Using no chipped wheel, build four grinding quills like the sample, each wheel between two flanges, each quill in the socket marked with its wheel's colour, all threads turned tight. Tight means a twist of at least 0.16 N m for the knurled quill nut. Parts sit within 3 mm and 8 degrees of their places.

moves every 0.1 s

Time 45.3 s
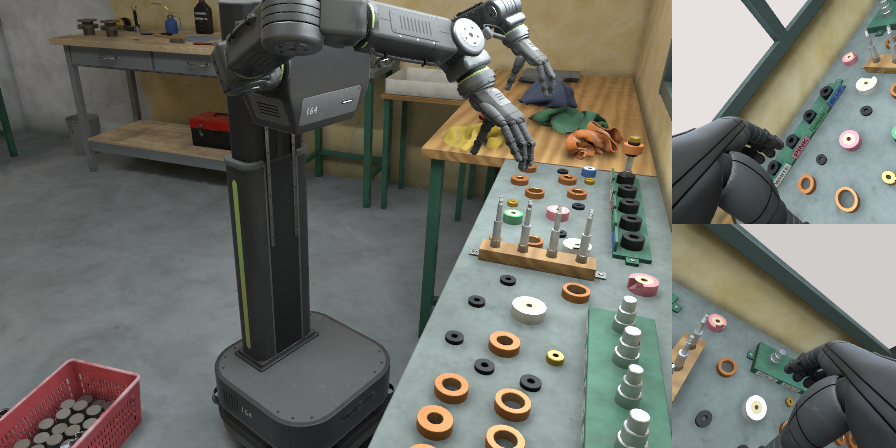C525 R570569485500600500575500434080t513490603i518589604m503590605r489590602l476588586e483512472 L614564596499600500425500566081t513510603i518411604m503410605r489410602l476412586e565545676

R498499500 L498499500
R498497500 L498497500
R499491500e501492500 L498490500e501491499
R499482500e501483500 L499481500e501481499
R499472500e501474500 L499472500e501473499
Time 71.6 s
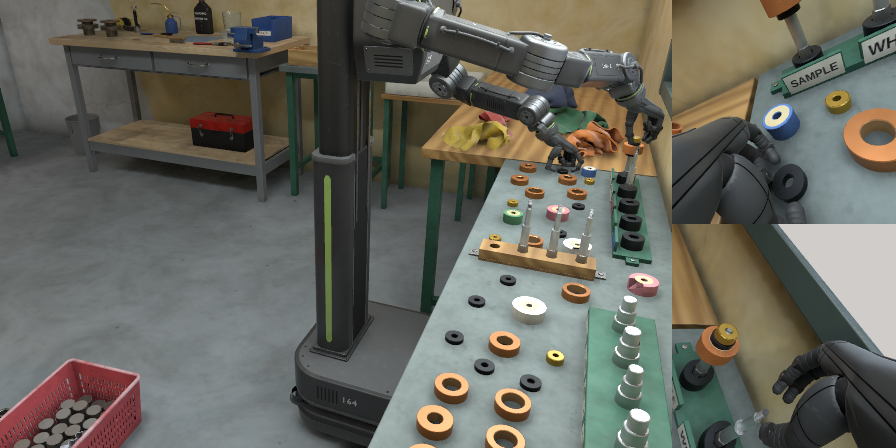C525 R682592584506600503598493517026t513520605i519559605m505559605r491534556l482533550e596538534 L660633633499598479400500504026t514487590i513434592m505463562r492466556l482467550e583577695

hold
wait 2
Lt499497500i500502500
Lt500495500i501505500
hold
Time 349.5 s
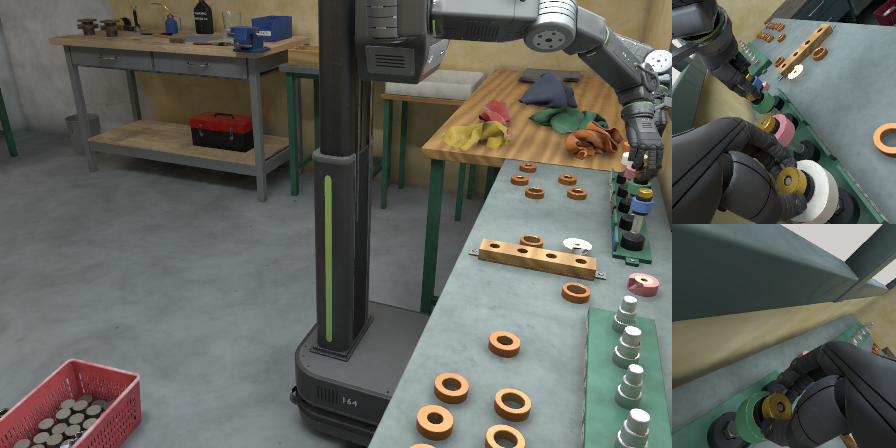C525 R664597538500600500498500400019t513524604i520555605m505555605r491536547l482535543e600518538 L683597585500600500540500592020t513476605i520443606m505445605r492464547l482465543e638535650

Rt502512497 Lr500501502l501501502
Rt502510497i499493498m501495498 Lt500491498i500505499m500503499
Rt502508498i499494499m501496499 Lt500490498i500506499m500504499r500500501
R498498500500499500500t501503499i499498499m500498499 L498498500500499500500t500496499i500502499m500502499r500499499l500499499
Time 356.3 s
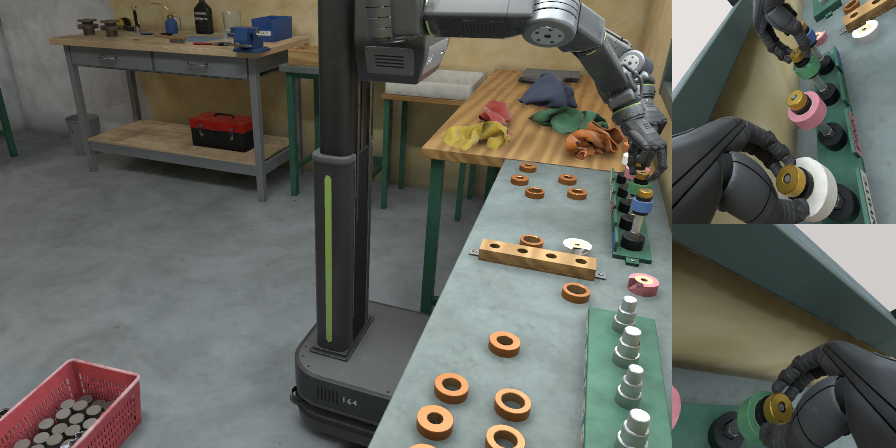C525 R664597539499600500562500421029t513519604i520560606m505561605r491536547l482535543e594515520 L683597585500600502477498597030t513481605i521439606m505440605r492464547l482465543e639526663

R498498499501445499500r500499503 L496498498498453500500r500500501l500500501
R499499499500445499500r500498505l501498505 L496499499498453500500r500500503l501502502
R499499500500444499500r500500503l500500503 L497498500498451500500r500502504l500502504
R498499500500441500500r500501503e481501476 L499497499498444499500m500499500r500502506l500501503e500520494
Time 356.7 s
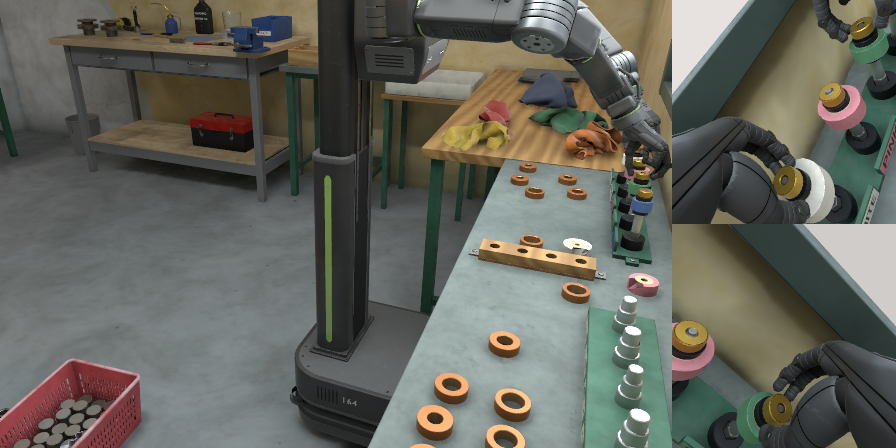C525 R663597538499600499596501471031t512518604i520561605m505561605r492534552l482533547e587515508 L682597585499600502432498574031t513482605i520438606m505439605r492464550l482467545e639517662

R498499500501441500500r500500502l500500501 L501497499498438499500l500500502
R499498498501446499500l500500501e486512485 L502497499499434498500r500501503l501500501e502521471
R501497497501451498500 L501498500499433498500l500500501e502511458
R502498498501453498500r500500501l501500501e488543490 L499499499500438499500r500500501l500500501e501503452
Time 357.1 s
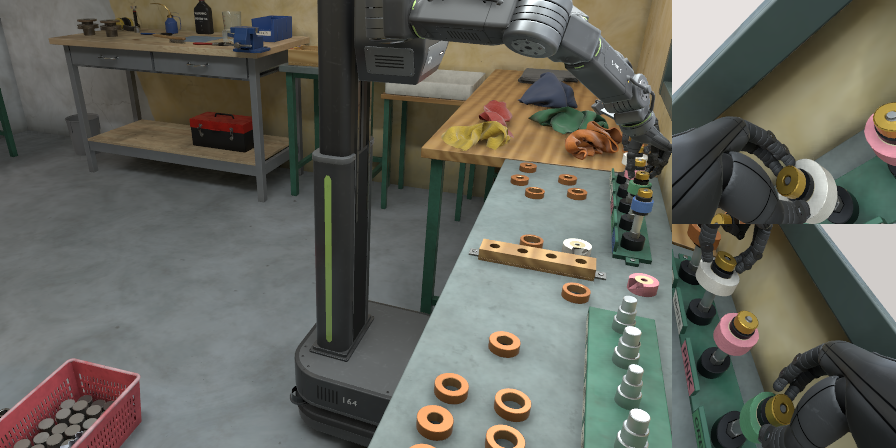C525 R663597539498600499595502530031t512518604i520561605m505561605r492534554l481534549e582517502 L682597585499600500401499516031t513482605i520438606m505438605r492466554l482467547e640523656

R501499499501452498500r500500501l501499501e491555497 L498499499501443499500r500500501l500500502e499495447
R499500499501447499500l501500501 L498500500501444500500e496488440
R498500498501439499500r500499501l500499501 L498499501501441500500r500500501
R498499500502444499500 L499498501501447500500l500500501e489487439
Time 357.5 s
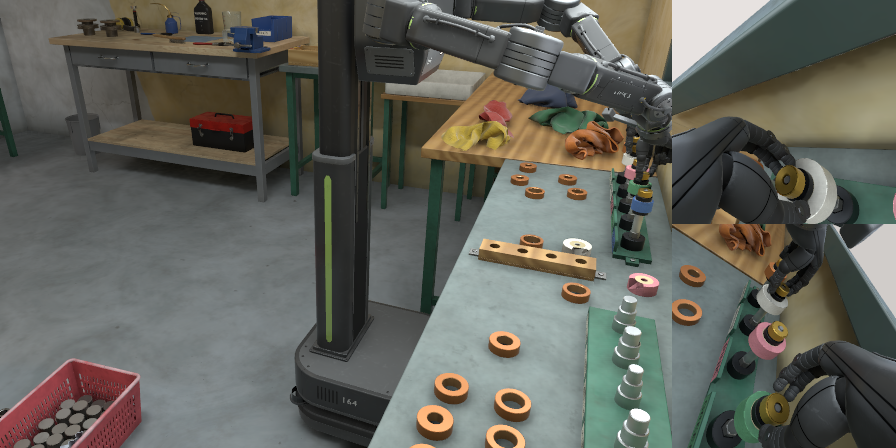C525 R664597538499600498566502575031t512518604i520561605m505561605r492534555l482533550e581532503 L682597584500600499411499455031t513482605i520438606m505438605r492466555l482467549e640521640

R498499502503461499500 L498498500501464500500
R497499504 L499497500
hold
hold
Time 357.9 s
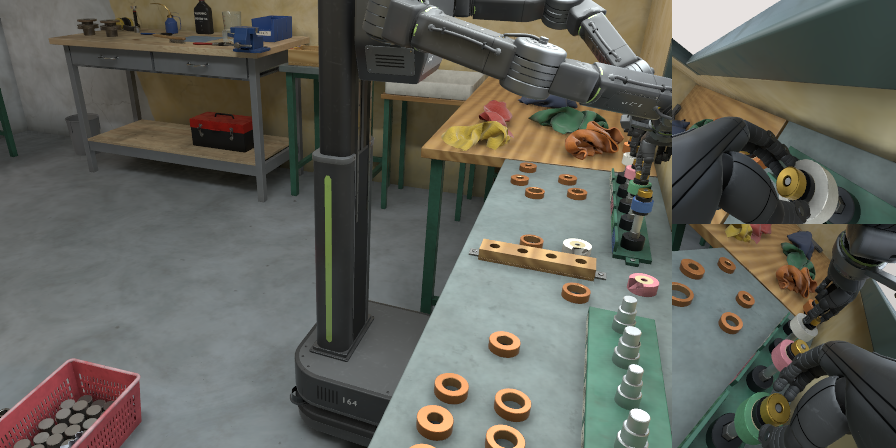C525 R664597538500600501537499593031t512518604i520561605m505561605r492533556l482532550e585536510 L683597584500600500429500430031t513482605i520438606m505438605r492466556l482467550e638518630

L498499501500499500500
R499499500
hold
hold
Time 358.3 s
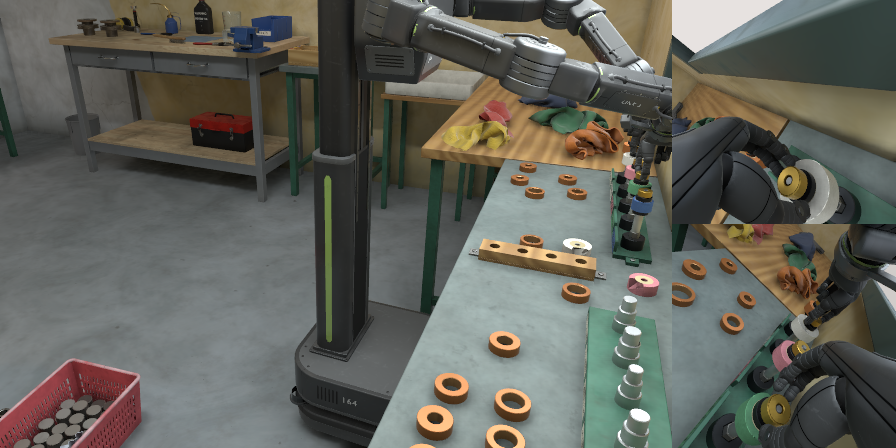C525 R664597538500600500537500593031t512518604i520561605m505561605r492533556l482532550e586536510 L682597584500600500430500429031t513482605i520438606m505438605r492466556l482467550e638518629

Rt500504500i500496500m501496500 Lt500495500i499507499m500505500
L499500501500501500500
Rm500496500 Lt500495500m500505500
R499499501499501499500t500503500i500496500m500496500 L499500501500503500500t500498499i500501499m500501499
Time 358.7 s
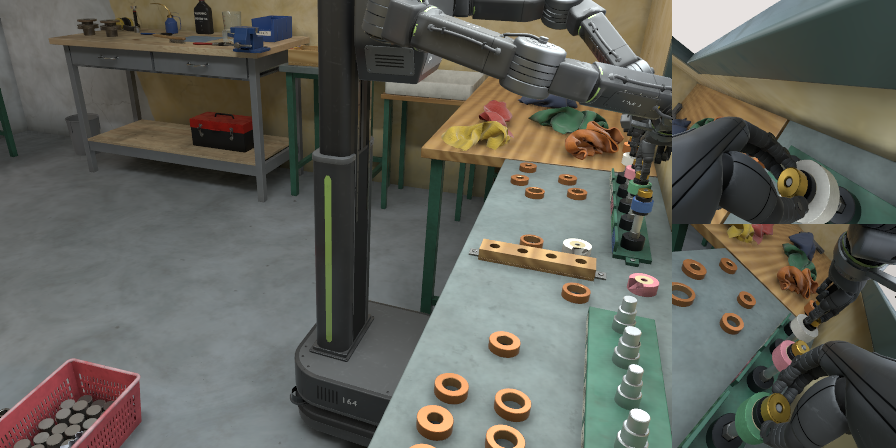C525 R664597538500600500537500593024t513521604i520558605m505557605r492533556l482532550e586536510 L683597584500600500429500430022t513478605i520443605m505443605r492466556l482467550e638518630

L499499500500515500500t501485495i499507498m500506497r500500498l501500499
R499499501499504500500t501511497i499496499m500495498r500500499l500501499 L499499500500530500500t503473489i498513496m499511495l501500498
R498499501500515500500t503524491i498491497m499489495r500500497l501500498 L500498501500547500500t503469486i498517494m499514494r500500497
R498499501500528500500t504533485i498486495m499485493 L499498501499559500500t503470486i498519493m499514494l501500498
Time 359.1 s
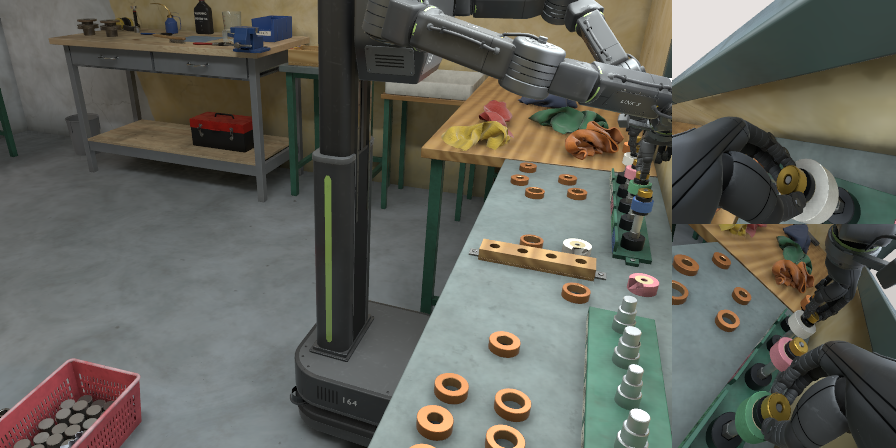C525 R664597538500600499544501590018t513524603i520555604m505555604r492534554l482533549e585535509 L683597584500600500410500457017t513474603i520443605m504446604r492466553l482467548e639516635

R498499501500543500500t504530486l501500498 L498498501499566500500t503470486i498520493m500514494r500500498l500500498
R499498501500553499500t504530487i498485495m500484493r500500498l501500498 L498498501499568500500t503474489i498518494m501511496r500500498e504503557
R498498501501557499500t503528488r500500498 L498498501499567499500t502476491i498516496m501508497r500500498l500500498
R497499502502557499500t503525490i498487496m499486494r500500498l500500498e497469491 L498498501499565499500t502480493i498513497m501506498r500500498e498510546
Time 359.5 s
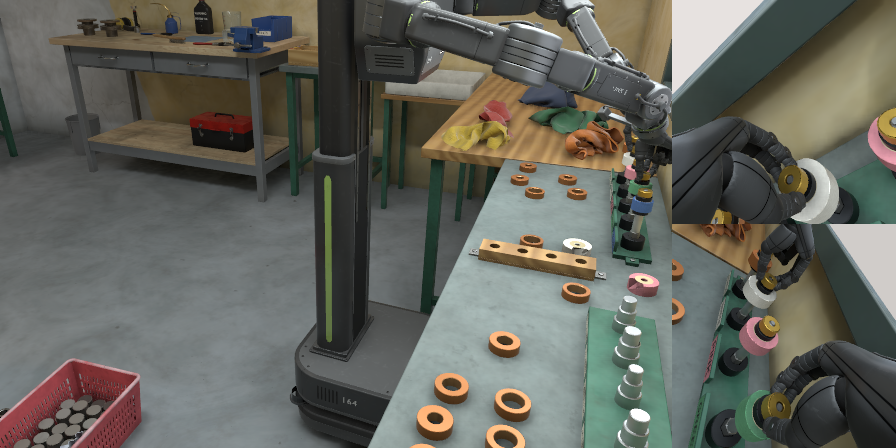C525 R664597538499600498585502553018t512525604i520554604m506555605r492533552l483533547e579529501 L683597585499600501404499527017t513475604i521444605m505447604r492466551l482467546e640514652

R497499503502556499500t503522491i498490497m499488495r500500498l500500498 L498498501499561499500t501484494i498511497m500505498r500500498l500499498e498508536
R498499502502557498500t504518494i498493498m499490497r500500498 L498499501499557500500t501489497i498509498m500503499r500500498e498503521
R500498501501560498500t503514496i498495499m500492498r500500498l500500498 L499499501499553500500t500495499i499506499m500501500r500499498e498503511
R500498500501561498500t504512497m499493498r500501498l500501498 L501498500499549499500t500496500m500501500l500499499e498520511
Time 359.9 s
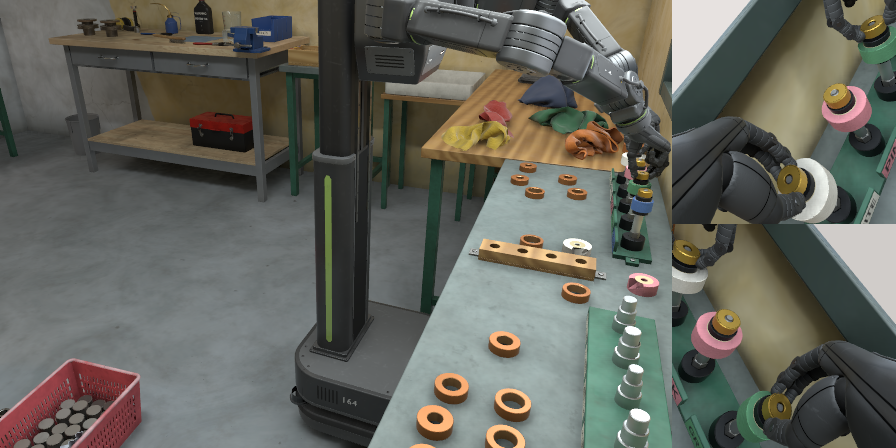C525 R663597538498600500600501494019t511524604i520555605m505556605r492533549l482533545e580524501 L682597585498600502438498578019t513475604i521442606m505445605r492466549l482466544e640515661

R500498500500562498500t503511497i499495499 L501498499498548498500t500496499i499506498
R500499501499562498500t503511497e526509534 L501499501498552499500i499507498r500499499
R500499501499563499500t503512496r500501499l500501499e529500541 L500499502498558500500i499505499
R499499501499564500500t503514496i499493498m500492497e534487552 L499499502498565500500t501493498i499506498r499499500
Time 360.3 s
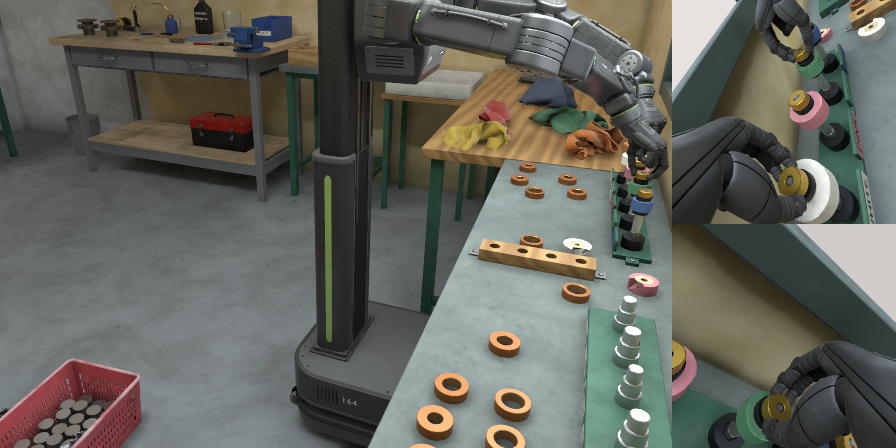C525 R664597538500600501575500434019t512524604i520555605m504555605r492534548l482534543e587527509 L683597585500600503489497599020t513477604i520443606m505446605r492465548l482465543e639526663

R498499500500566500500t503515496e537481562 L498499500497566501500t501488497i498508498m500503499r499499500
R498499500499567501500t503517495i499491498m500490497r499501499l500501500e535479573 L497499499497550501500
R498499500499565501500t503518494e530485579 Lt501486496i498511497m500505498r500499499
R499497501499548500500e521492564 L496499500499513500500
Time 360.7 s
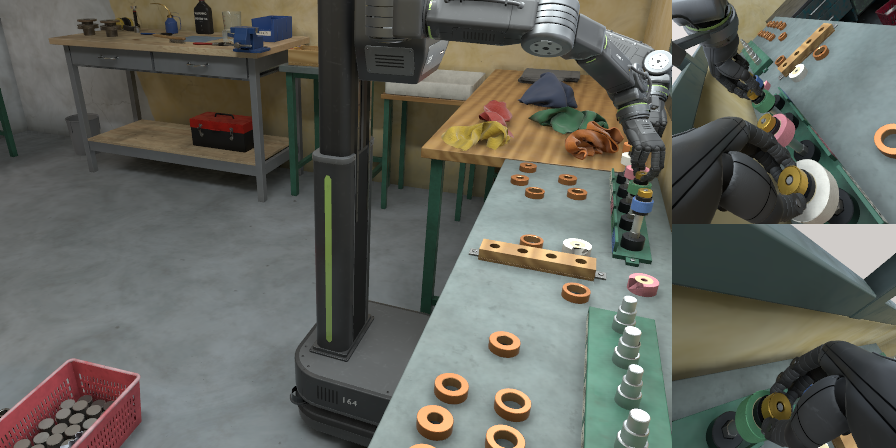C525 R663597538499600500515500401018t513524604i521554605m504554605r491535547l482535543e597520529 L683597585499600500539501592018t513476604i520444605m505446604r491464548l482465543e639534650

Rt502518495m500492497r500501500 L497499500t501491498i499509498m501503499
R499497502500512499500t502516496i498493498
Rt502513496i498494498m501493497 Lt501490497
Rt502511497i499495498m501494497 Lt501491498i499508498m500502500l500499499
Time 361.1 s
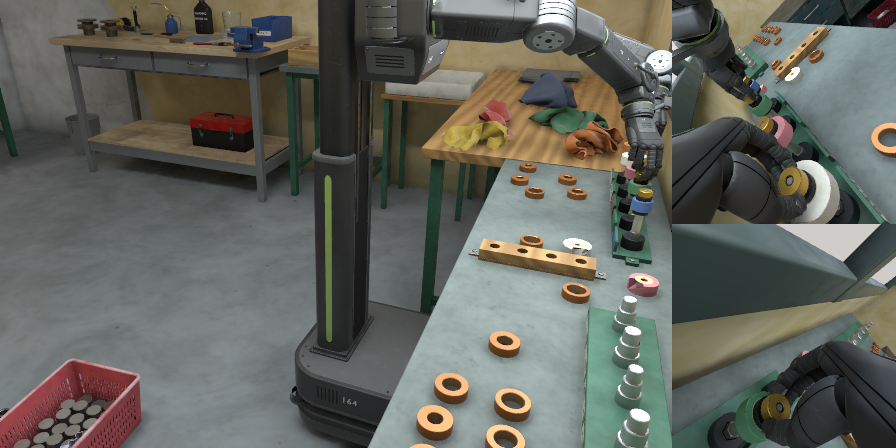C525 R664597538500600500499500400018t512524604i520555605m505555605r491536547l482535543e599519538 L683597585500600500541500591019t512476604i520444606m505446604r491464547l482465543e639534649

Rt502508498i499496499m501495498 Lt501492498i499507498m500501500
Rt502507498i499497499m500496498 Lt501493498
Rt502508498i499495499m500494498 Li499506498l500500501
Rt501509498 Lt501494499r500500501
Rt502511497i499494498m500493497 L497499500l501501501
Rt502512497 Lt501492498i499507498m500502499
Lt501490497r500500499
Ll500500499
Rt502513496i499493498m499492497 Li499507498
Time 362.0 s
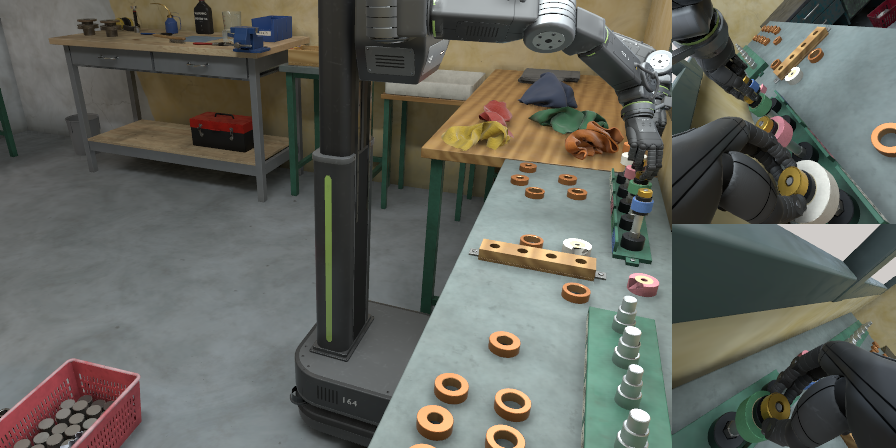C525 R664597538500600500499500400019t512524604i520555605m505555605r491536547l482535543e600519538 L683597585500600500541500591019t512477604i520444605m505446604r492464547l482465543e639534649

Lt502490498i499508498m500503499
Lt502489497
Rt501507499i499497500m500496499 L498498500500499500500t501494499i499504499m500502500
R498499500500499500500t500499500i499500500m501500500 L498498500500498500500t499500500i499500500m500499500
R498499499500491500500i500501500m501501500e497499491 L498498500500491500500t500501500i500499500
R498499499500477500500t500498500i500502500m500502500e495496477 L498499501500478500500t500502500i500498500m500498500
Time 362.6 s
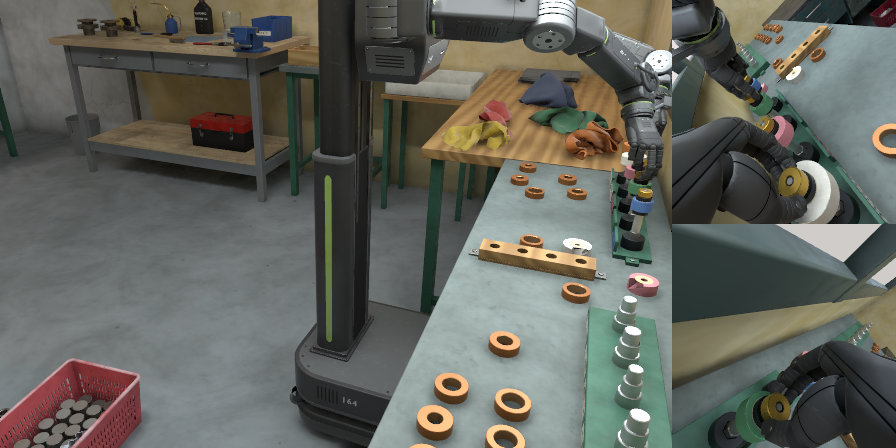C525 R664597538500600500501500400021t512522604i520556605m505556606r491536547l482535543e599518538 L683597584500600500539500592021t512478604i520443605m505445605r492464547l482465543e639534650

R498499499500460500500t500498500i500502500m500502500 L498499501500462499500t500502500i500498500m500498500
R498499500500445500500t500497500i500503500m500503500 L498499500500448499500t500503500i500497500m500497500
R497499501500439500500t500497500m500503500e477497443 L497498499500443499500t500503500i500497500m500497500e501470532
R497499501500439500500t500497500r500500501l500500501e474509441 L496498498499445500500m500497500
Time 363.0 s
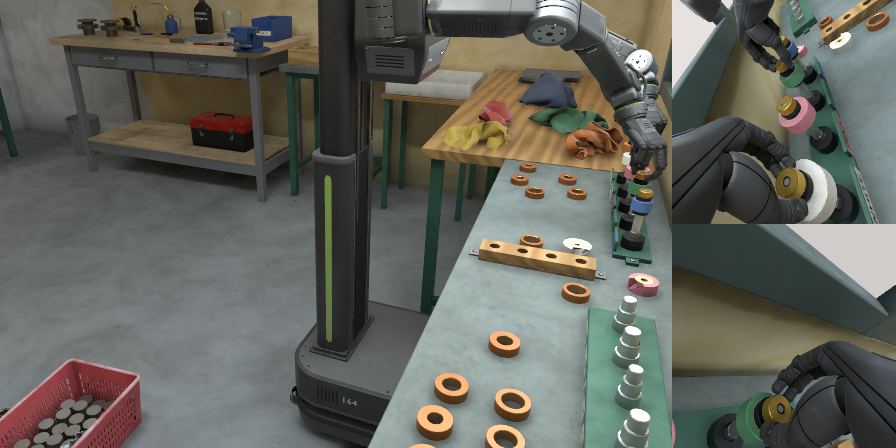C525 R664597538500600499549500413027t512520604i521559605m505560606r491536547l482535543e596514525 L683597585501600502492498600027t512481604i520440605m505442605r492464547l482465543e639529662

R498499500501443500500i500501500r500498503l500498502 L496498498498450500500
R499498498501444499500i500501500r500499503l501497503 L495498498498453501500
R499499499501444499500r500499505l500499503 L496498499498453501500r500500501l500500501
R498499500500442499500i499501500m500501500r500499504l500500502 L497498500498450500500m500499500l500501503
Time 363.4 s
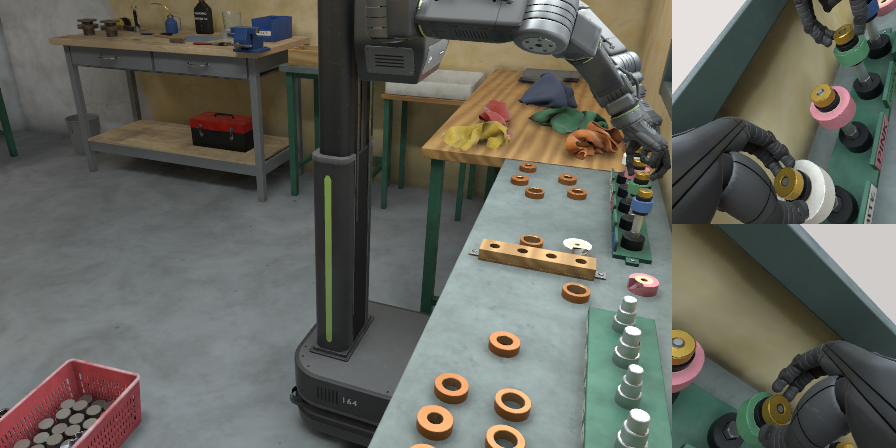C525 R664597538499600500590500457030t512518604i521560605m505561606r492535551l482533546e588516510 L682597585499600502442498582030t512482604i520439605m505440605r492464547l482465543e639516662

R497500500500440500500r500499504l500500502e482499477 L499498500498443499500t501501500r500502505e500525496
R498499500500441500500 L501497499498437498500
R500498499501446499500r500500502e488511486 L502497499499433498500e501524474
R501497498501452498500l500500501 L502497500499433498500l501501502e502512458
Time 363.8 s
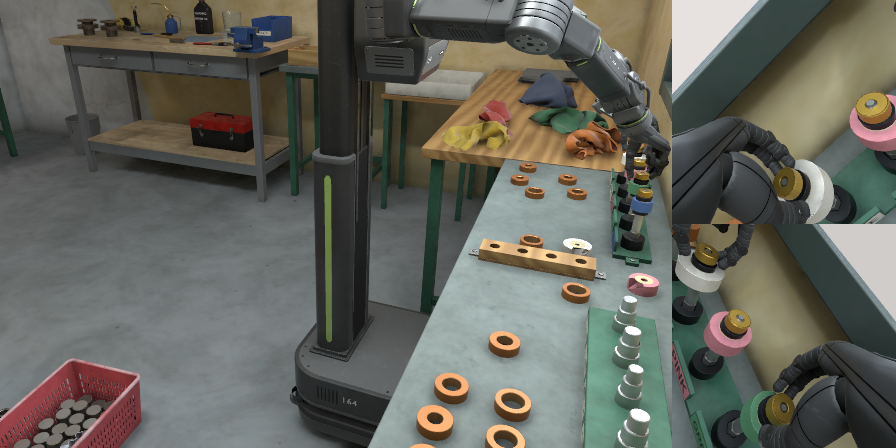C525 R663597539498600499598502520031t512518604i520561605m505562606r492534555l482533548e583515503 L682597585499600500405499532031t513482604i520439605m505439605r492466552l482466546e640523659

R501498498501453498500l500500501e488545490 L500499500500438499500r500500502e501503453
R500499498501452499500l500500501 L498499499501443499500l501501502e499495446
R499499498501445499500l501500501 L498499500501443500500m500500501
R499500499501438499500l501500501 L498499501501440500500r500500502l500500501e491482432
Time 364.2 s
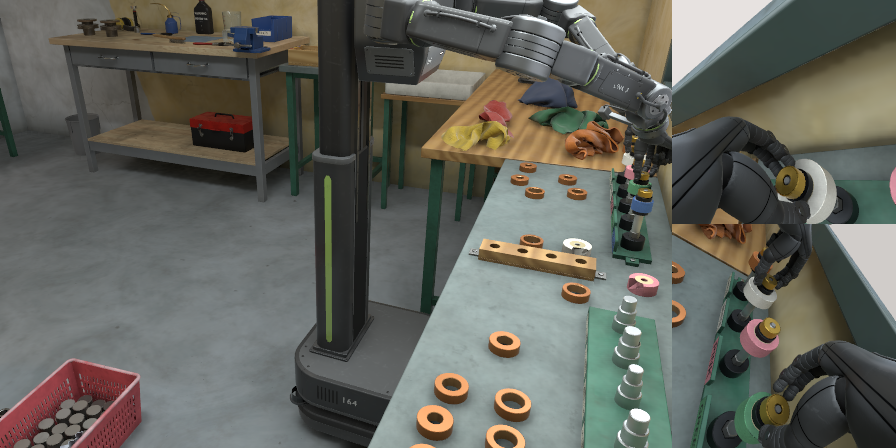C525 R664597538499600498576502565031t512518604i520561605m505562606r492534555l482533549e581528501 L682597584500600499405500468031t513482604i520439605m505439605r492466553l482467548e640522645

R498499501502445499500 L498499501501448500500l500500502e489483439
R497499503503463499500l500500501
L499496500501483500500
hold
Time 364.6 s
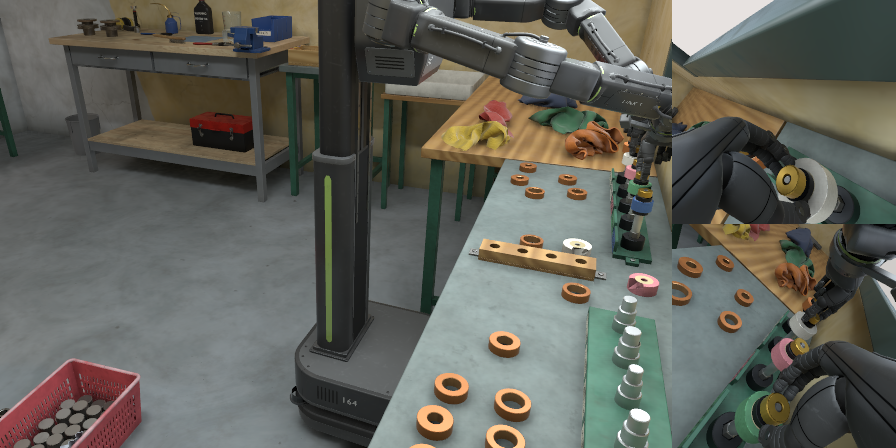C525 R664597538500600500537500593031t512518604i520561605m505562606r492534555l482533550e585535510 L682597584500600500428500431031t513482604i520439605m505439606r492466555l482467550e638518630

L498498501500497500500
R499499501
L499500500
hold
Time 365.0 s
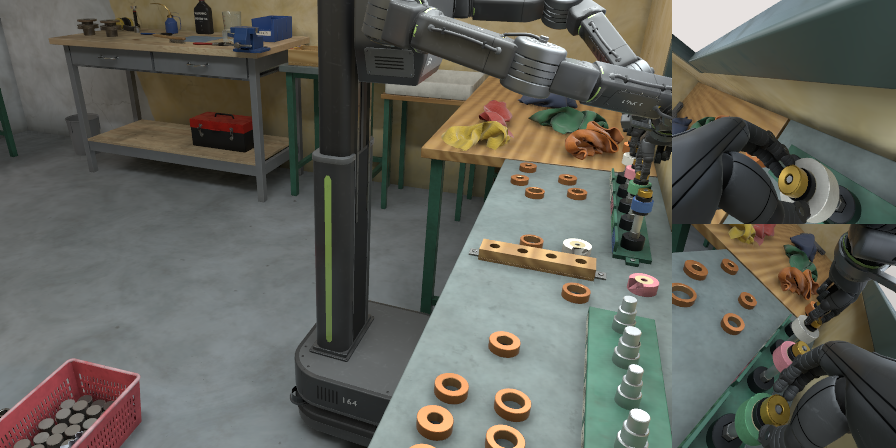C525 R663597538500600500536500593031t512518604i520561605m505562606r492534555l482533550e586536510 L682597584500600500430500429031t513482604i520439605m505439606r492466555l482467550e638518629

Rm500499500 Li500501500m500501500
Rt500505500i500495500m500494500 L499499501500501500500t500495500i500505500m500506500
hold
R499499501499501499500i500495500m500494500 Li500506500
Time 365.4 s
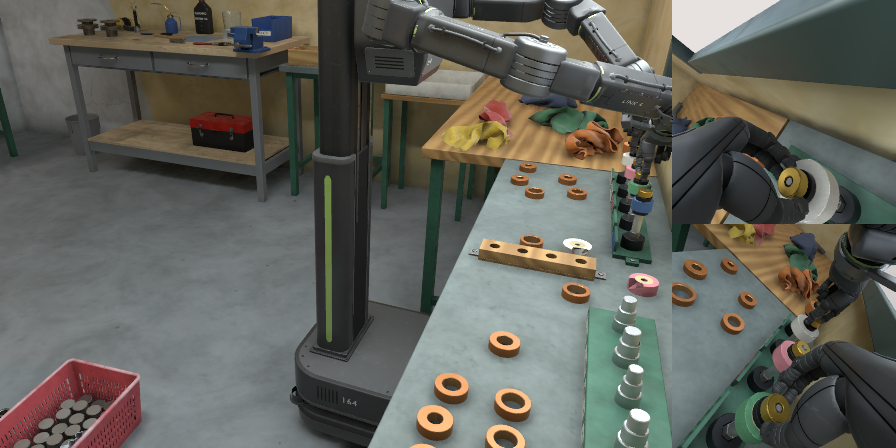C525 R664597538500600500536500593023t512521604i520557605m505557606r492534555l482533550e586536510 L682597584500600500429500429023t513479604i520443606m505444606r492466555l482467550e638518629

Rt500501500i500499500m500498499 L499499501500501500500t499500500i500501500
R499499501499510500500t502515496i499494498m500493497r500500499l500500499 L499499500500510500500t501491498i499505499m500505498r500500499
R498499501500523500500t503526490i499488496m499488494r500500497l501500498 L499499500500524500500t502480494i499510497m500510496r500500498l500500498
R498499501500538500500t503529488i499487495m499487494e482486475 L499499500500540500500t503475490i498513495m500512494l501500498e505486525
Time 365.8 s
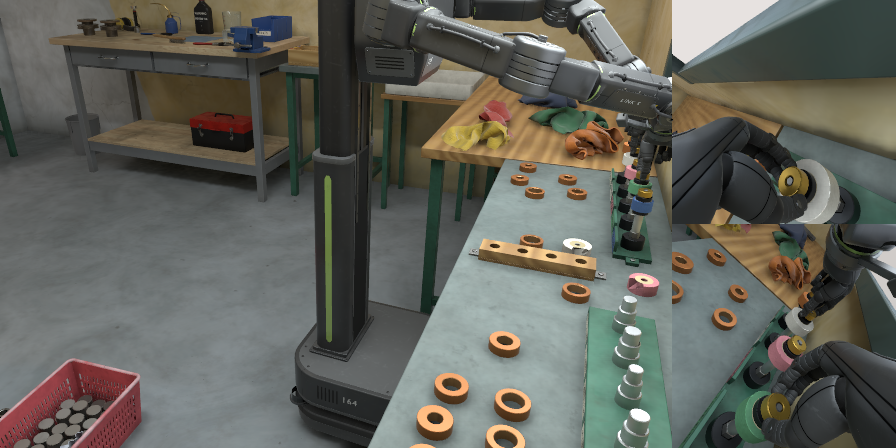C525 R664597538500600499548501587018t512524604i520555605m505555605r492534554l482533549e584535508 L683597584500600500420500440018t513476604i520444605m505447605r492466554l482467549e638517631

R498498501500549499500t503526490i499487496m500487495l501500498 L499499501500552500500t502479492m500510496r500500498
R498498501500554499500t503523491i498488496r500500498l500500498 L498499501499558500500t501481493i498513496r500500498l501499498e508498548
R497498502501554499500t504521493m500488496r500500498 L498498501499560500500t500483495r500500498e506505554
R497499503502553499500t504518494i498491498m499490497r500500498l500500498e502470498 L499498501499560500500t500484495i499512497m499508497r500500498l500500498
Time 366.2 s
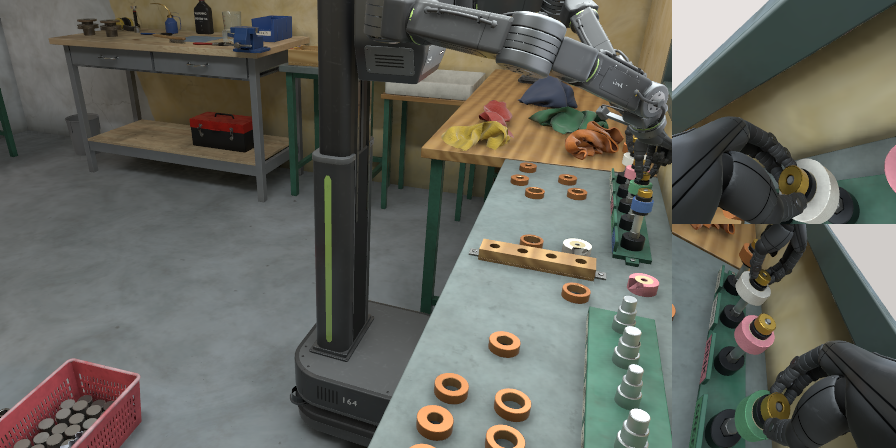C525 R664597538499600497588502548018t511524604i521554605m505555605r492534551l482533547e580525501 L683597584499600500400499497018t513476604i520444605m505447605r492466552l483467546e640514645

R497499503503556499500t504515495i498493498m499492497r500500498 L499498501499563500500t500485496i499510498m499507498r500500498l500500498e501508549
R498499502502560498500t503512497i498495499m500494498r500500498l500501498e505505506 L498498501499566500500t500487496i499508498m500505498r500500498
R500498501501563497500t503509498i498496499m500495498r500500498 L498499501499563499500t500490497i499507498m500504499r500500498l500500498e498505533
R501498500500564497500t503507498i499496499m500496498r500501498l500501498 L498499501499559499500t500494499i499505499m500503499r500500498l500499498
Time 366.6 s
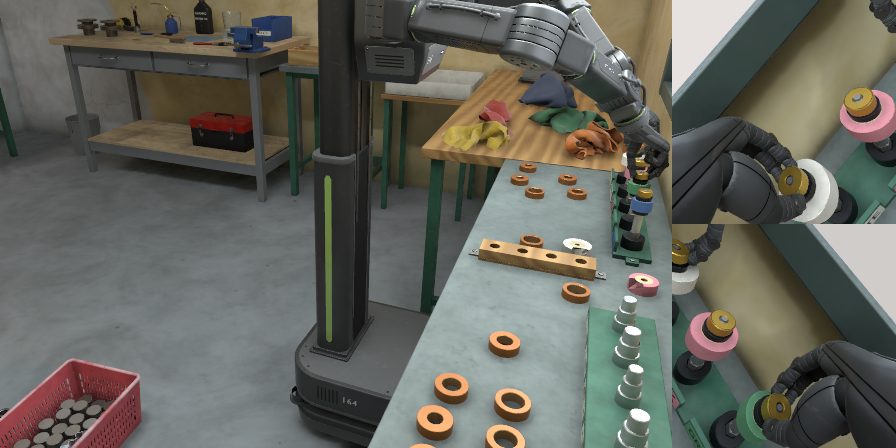C525 R663597538499600500599501487019t512523604i520555605m505555605r492534549l482534544e582522502 L682597585499600502421498561018t513476604i520444606m505447605r492466549l482467544e640515658

R501498500500563498500m500496499 L499499501498552499500t500496499m500503499r500499498l500499499e500509512
R500498500500562499500t502509498l500501499e525508535 L500498500498547499500t500495499
R498499500500561499500t502514496i499494498m500494498r500501499e530499544 L501498500498548499500i499507498l500499500e497545512
R498499501499562500500t503515495i499493498m500493497e533491553 L500498501499553500500i499506498r499499500
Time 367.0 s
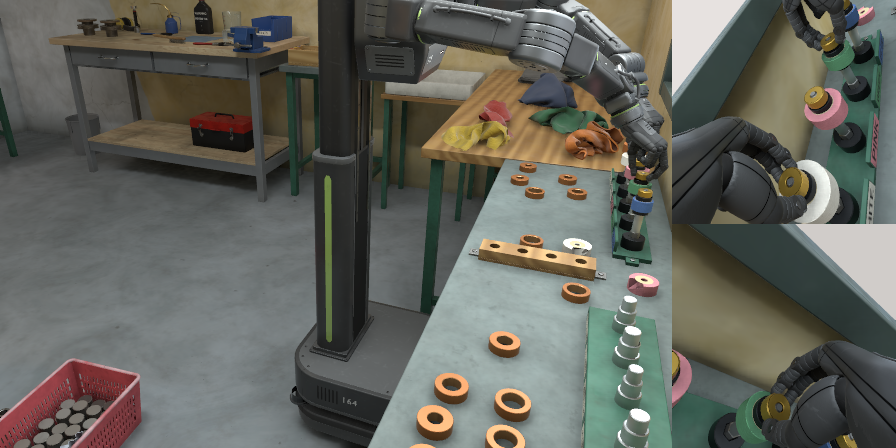C525 R664597538500600501570500429019t512523604i520555605m505555605r492535548l482535543e588525511 L683597584500600502463498593019t512477604i520444605m505447605r492465548l482465543e639519663

R498499501499563500500t503515496i499492498m500492497e533488561 L499499502498560500500i499505499
R498499500499565501500t503515496r499501499e532487572 L499499502498566501500m500502500
R498498500499559500500t503516496i498492498e528488575 L497499500497562501500t500492498
R499497501500541500500 L496499499497544501500
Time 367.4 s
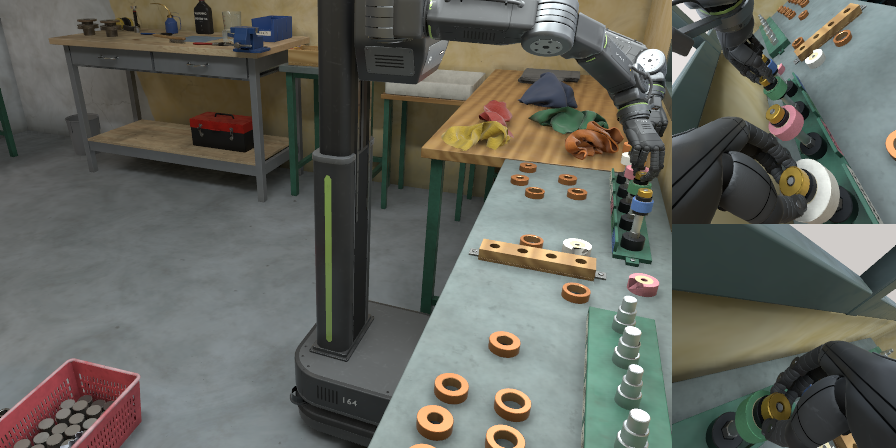C525 R663597538500600500512500401018t512523604i520555605m505554605r491536547l482535543e598520530 L683597585500600501528499596019t513477604i520444606m505447605r491465548l482465543e639533655

R499497502500523499500t503515496m500493498 Lt500495499
Rt503514496i499493498m500494498 Lt500496499i500505499m500501499l500500501
R498498501t503512496i499494498 Lt500497499r500500501l500501501
Rt502511497m500495498 Li500504499l500501502
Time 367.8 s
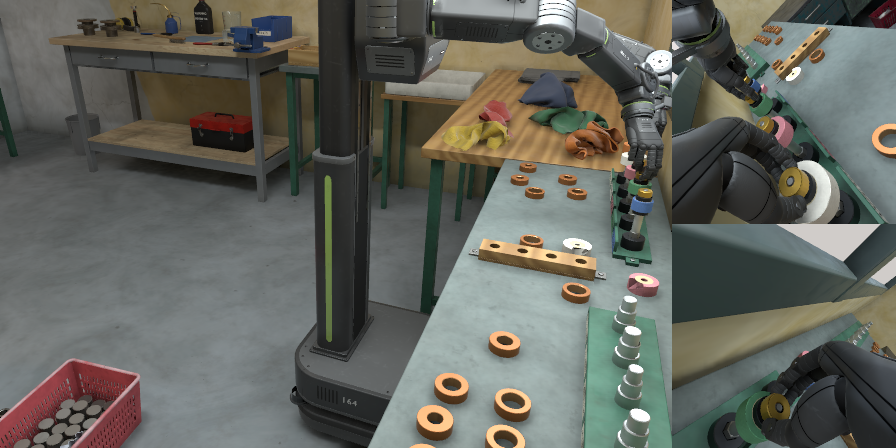C525 R664597538501600500499500400019t512524604i520555605m505555605r491536547l482535543e599519538 L683597584499600500541500591020t512477604i520444606m505447605r491465549l482466544e638534649

Rt502510498i499495499 Lt501495499r500500502
Rt502511497i499494498 Lt501493498i499505498m501502499r500500501
Rt501507498i500496499m500496499 Lt501495499i499504499m500502500l501500500
R498499500500499500500t500501500i500499500m500499500 L498499500500499499500t500499500i500501500m500501500r500500499l500500499
R498499500500492500500t500499500i500501500m500501500 L498498500500493499500t500501500i500499500m500499500
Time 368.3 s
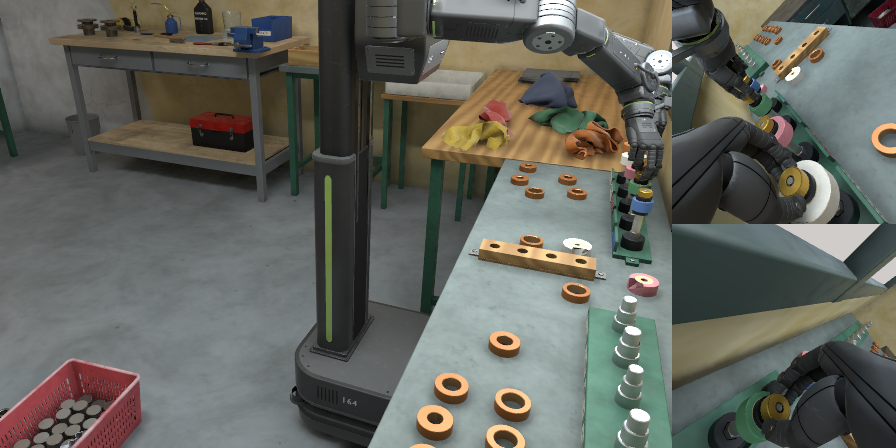C525 R664597538500600500499500400020t512523604i520556605m505555606r491536547l482535543e599519538 L683597584500600500541500591020t512477604i520444606m505447605r491465550l482466545e638534649

R498499500500479500500t500499500i499502500m500502500e495497479 L498498500500481500500t500502500i500499500m500498500
R498499500500463500500t500498500i500502500m500502500 L498499501500466500500t500503500i500498500m500497500
R498499500500448500500t500497500i500503500m500503500e485487454 L498499500500451500500t500503500i500497500m500497500e500482541
R497499500500440500500t500496500i500503500m500503500 L498498500500443499500t500504500i500496500m500495500
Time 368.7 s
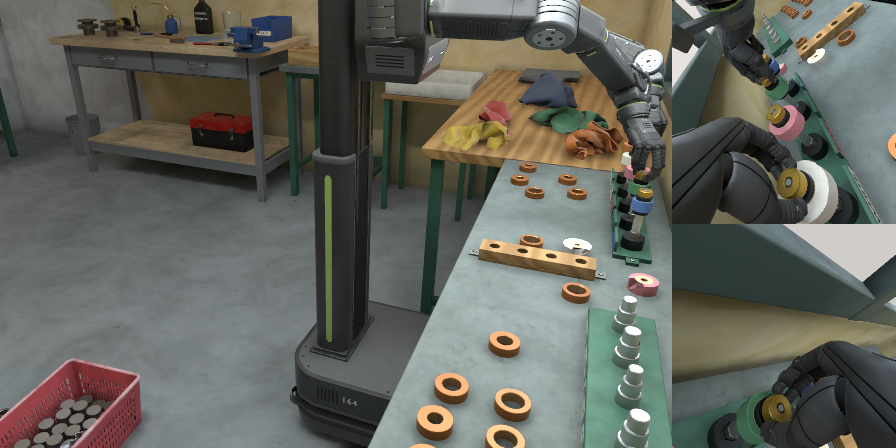C525 R664597538500600499530499405025t512521605i520558605m505558606r491536547l482535543e597516529 L683597585500600501512499599025t512480604i520441606m505444605r491465549l481466545e639532658

R497498501500439500500m500503500r500499501l500500501e474505442 L497498499499444500500t500502500
R497498500500442500500r500498503l500499503 L496498498498449500500
R498498499500445500500t501499500i500501500r500499505 L495498498498453501500i500498500r500500501l500500501
R499498498500445499500r500499503l501498504 L496499498498454501500t501500500i500499500m500499500r500501502l500500502
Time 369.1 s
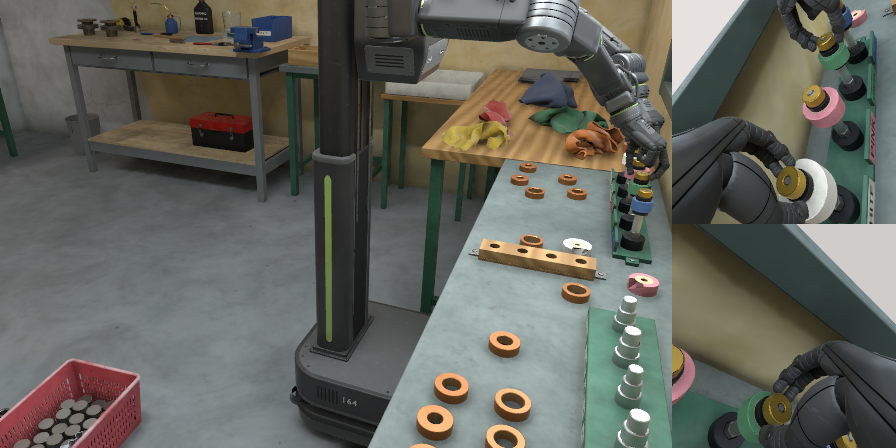C525 R663597538500600499582500442030t512518604i520560605m505561606r491534550l481534545e590516513 L683597585500600502455498589031t512482604i520438606m505440605r491465549l481466545e639520663

R499499500501445500500l501499503 L497498499498452500500r500502503l500500503
R498500500501442500500r500500502l500500502 L499498500499446499500i500501500r500502503e500519496
R498500499501441500500m501500500l500500501e484500481 L500497500499439498500r500501503l501500501
R499499498501445499500l500500501e487510484 L502497500499434498500l501500501
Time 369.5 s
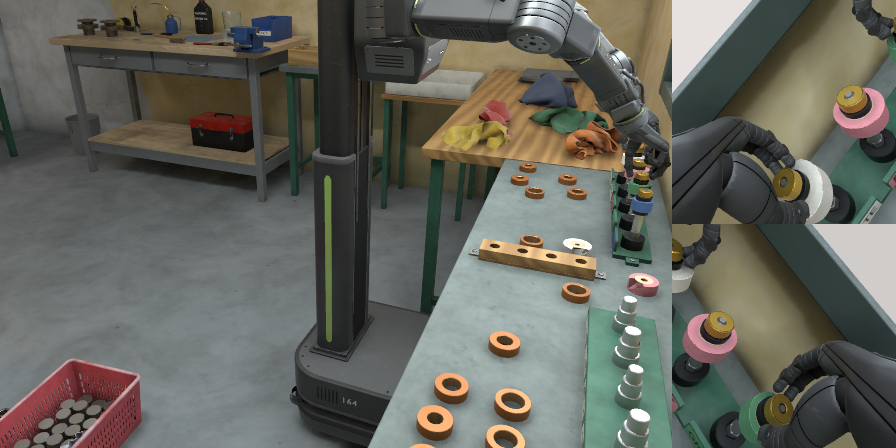C525 R663597539498600499600502501031t513518604i520561605m505561606r491534553l482533548e584515505 L682598585498600501415498553031t512482604i520438606m505439605r491467553l481466547e640520661

R501498498501451498500r500500502l501500501 L501497499499433498500e502514461
R502498498501453498500l501500501e489539490 L500498499500437498500r500499501l500500501e501507453
R501498498500452498500 L499499499500442499500l500500501e499496450
R499499499500447499500r500500501l500500501 L498499500501444500500r500500501e496487444
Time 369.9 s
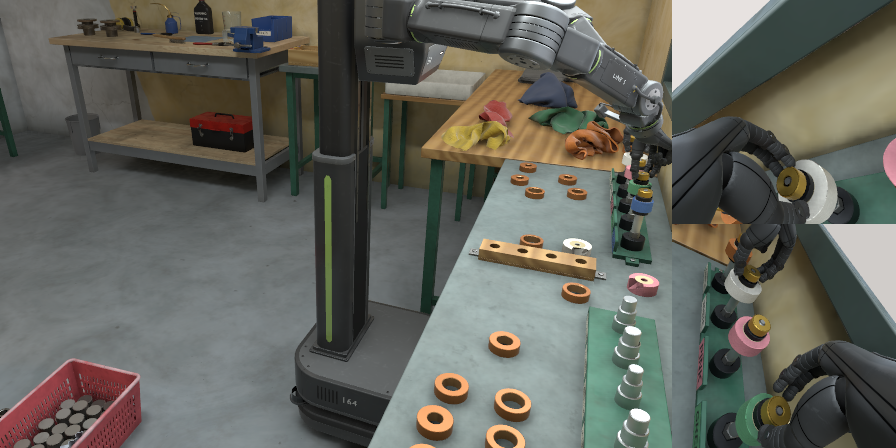C525 R664597538499600499586502551031t513518604i520561605m506561606r491534554l482533549e581523501 L682597584499600499401499487031t512482604i520438606m505439605r491466554l482466548e640523650

R498499499501440499500 L498500501501441500500r500500501e492484433
R498500501502442499500r500500501 L498499501501444500500
R498499502503457499500 L499497500501460499500e490492453
hold
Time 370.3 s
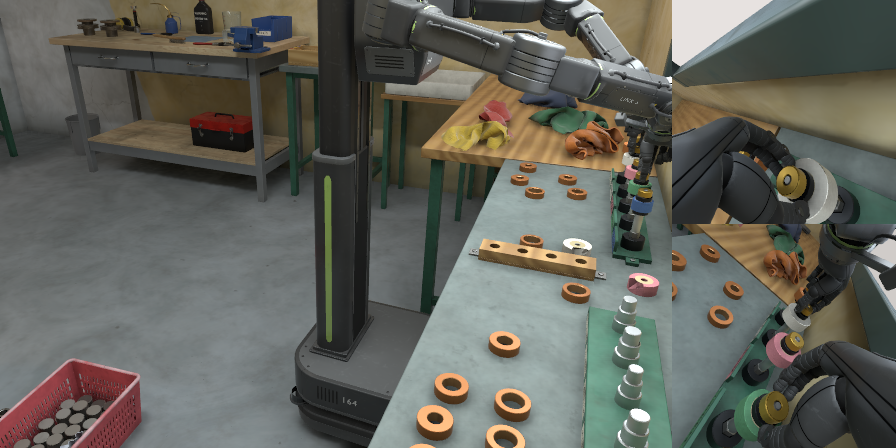C525 R664597537500600499543501590031t513518604i520561605m506561606r491534555l482533550e585534508 L683597584500600499424500435031t512482604i520439606m505439605r491467555l482466549e638519632

hold
hold
hold
hold
